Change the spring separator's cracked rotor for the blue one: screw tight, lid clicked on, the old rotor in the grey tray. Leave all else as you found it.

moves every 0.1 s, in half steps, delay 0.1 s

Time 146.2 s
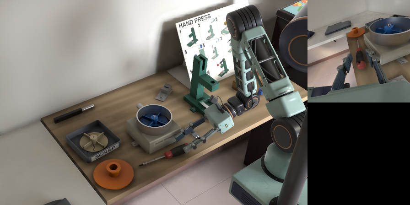C539 R537779538419542459455500589051e575666552

R500502500
R494516498
R489532493500502500500
R487534493
R490530495
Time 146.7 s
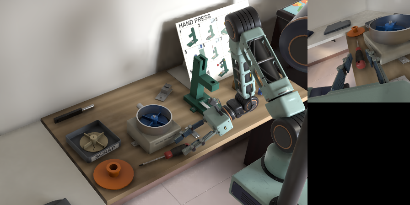C539 R536783537419542460455500589051e574669553

R496516498
R500506498
hold
R500500500500500500460
R500500500500500500460
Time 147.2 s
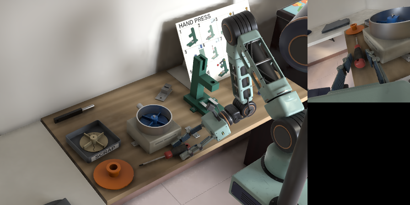C539 R534787537419542460456500590051e573672555

R500500500500500500460
R500500500500500500462
hold
hold
hold
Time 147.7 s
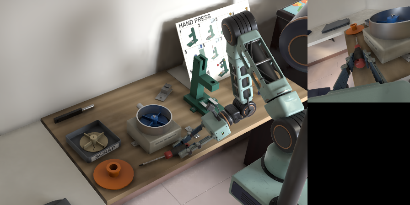C539 R534787537419542460456500590032e573672555

hold
R500474502510498497500
R498446504521498494500e499418440
R498426506531496490500e507388406
R497416512539492487500
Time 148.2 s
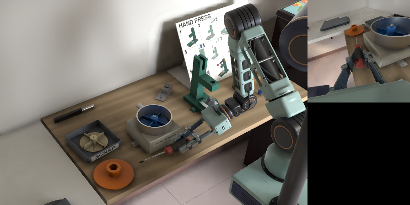C539 R534779537421549464455492589032e573663549

R497408518543490485500
R494406520543488485500
R492404525543486483500
R490402527542484481500
R488404529542482479500
